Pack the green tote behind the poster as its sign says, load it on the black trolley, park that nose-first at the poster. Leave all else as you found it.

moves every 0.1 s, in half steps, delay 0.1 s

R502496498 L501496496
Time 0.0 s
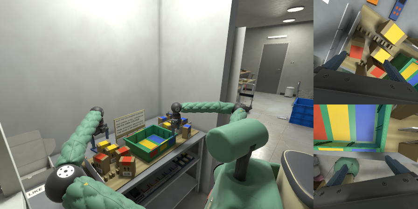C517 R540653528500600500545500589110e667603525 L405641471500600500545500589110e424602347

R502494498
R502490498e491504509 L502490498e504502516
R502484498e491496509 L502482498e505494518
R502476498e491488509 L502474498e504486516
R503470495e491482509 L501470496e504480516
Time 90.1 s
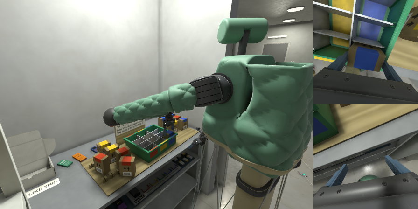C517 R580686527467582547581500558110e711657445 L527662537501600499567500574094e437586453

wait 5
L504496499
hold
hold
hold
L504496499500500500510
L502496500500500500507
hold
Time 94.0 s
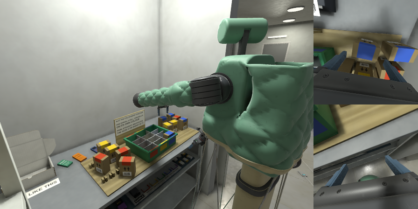C517 R581686528467582547581500558110e711657445 L518652628500600499579500561109e473576511

L499500496
hold
hold
hold
hold
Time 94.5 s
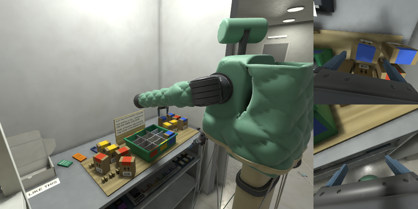C517 R581686527467582547581500558110e711657445 L518655628500600500579500561109e473578511

L497496496
hold
L497496496
hold
hold
L497506496
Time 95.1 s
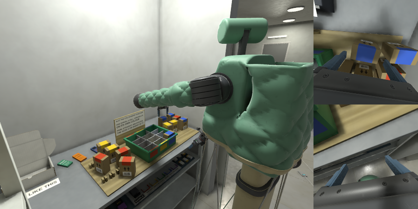C517 R581686527467582547581500558110e711657445 L518654628500600500579500561109e473578511

L497516494
L497530494
L497536496
L499534496
L499522496
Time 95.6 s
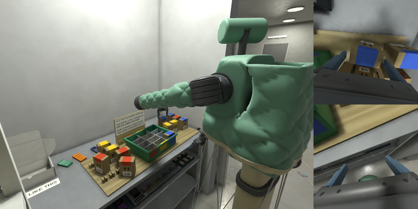C517 R581686527467582547581500558110e711657445 L517662627500600500579500561109e474581511

L499508496
hold
hold
L500496498500500502478
hold
L500496498500500500500
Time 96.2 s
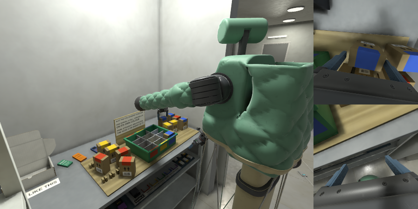C517 R581686527467582547581500558110e711657445 L517664627499600500579501561109e475583511

hold
hold
hold
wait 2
L500488498500500500504
L500474498e501486506
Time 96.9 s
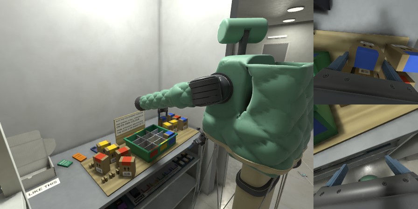C517 R581686527467582547581500558110e711657445 L517664627499600500579501561094e475583511

L502444498e493472507
L501412496e487460506
L499392492e482456501
L494382485e475450496
L483392466500498500500e461454479
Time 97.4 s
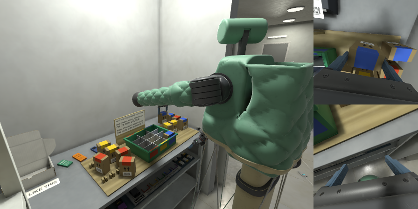C517 R581686527467582547581500558110e711657445 L517646627499600500579501561094e471574511

L469412442500494500500e446464459
L458438419500492498500e435478441
L449464402500490498500e428490424
L444486395500490500500e429500415
L444496395498490500500e435506413
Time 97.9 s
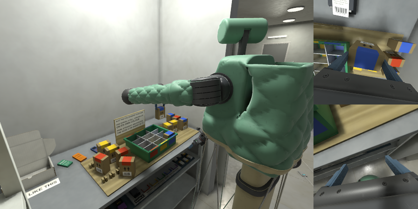C517 R581686527467582547581500558110e711657445 L508629609500600501576500566094e456566498

L444498395498490500500e438504410
L446498397500488500500e442504405
L446498395500490500500e445502403
L451498398498490498500e452500406
L458498417498492500500
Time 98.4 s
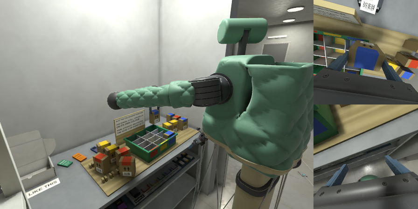C517 R581686527467582547581500558110e711657445 L494629583499600501569500572094e439566473

L471498442500494500500
L485498466
L496496486
hold
hold
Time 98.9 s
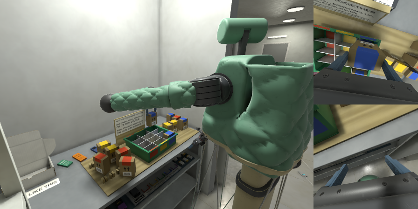C517 R580686527467582547581500558110e711657445 L488629572500600500567500574094e433565459

hold
hold
hold
L504496499
L506496499
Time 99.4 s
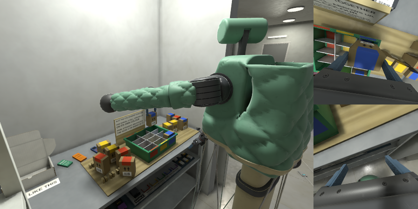C517 R580686527467582547581500558110e711657445 L488629572500600500567500574094e433565459

hold
hold
hold
L504512499
L504532499
L504560499
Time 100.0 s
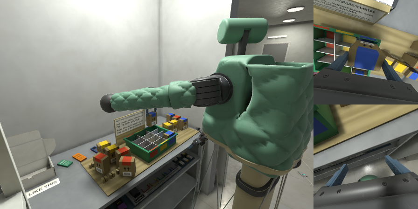C517 R580686527467582547581500558110e711657445 L488630572500600500567500574094e433566459

L504578499e511536506
L504588499e514538510
L504588499
L504580499
L504568497
